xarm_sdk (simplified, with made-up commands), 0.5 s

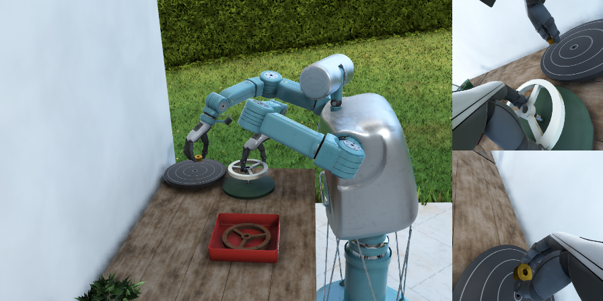R 647 -49 109, 0 0 -100, 77 63 0, 24, tips 15 27 124, 24 67 126, 7 66 125. L 429 -38 86, 0 0 -100, -67 -75 0, 83, tips 15 1 125, 23 -99 127, 6 -96 125. Base. Camera 208 1507 800, 19 -90 -38, -98 -18 -6
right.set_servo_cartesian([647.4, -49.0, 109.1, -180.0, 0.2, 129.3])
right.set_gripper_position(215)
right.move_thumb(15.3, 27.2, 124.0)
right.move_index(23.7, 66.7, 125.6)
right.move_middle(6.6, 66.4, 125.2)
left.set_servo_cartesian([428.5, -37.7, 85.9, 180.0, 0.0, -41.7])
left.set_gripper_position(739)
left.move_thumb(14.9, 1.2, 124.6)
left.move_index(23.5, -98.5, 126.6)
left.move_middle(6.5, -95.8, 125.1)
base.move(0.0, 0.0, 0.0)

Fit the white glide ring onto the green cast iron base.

right.set_servo_cartesian([647.6, -49.1, 109.4, -180.0, 0.2, 129.3])
right.set_gripper_position(82)
right.move_thumb(17.4, 46.1, 118.1)
right.move_index(22.1, 55.7, 122.5)
right.move_middle(6.7, 58.8, 122.1)
left.set_servo_cartesian([429.2, -36.9, 51.8, 180.0, 0.0, -41.7])
left.set_gripper_position(607)
left.move_thumb(15.5, -18.9, 125.4)
left.move_index(23.2, -92.3, 127.8)
left.move_middle(6.4, -84.8, 124.9)
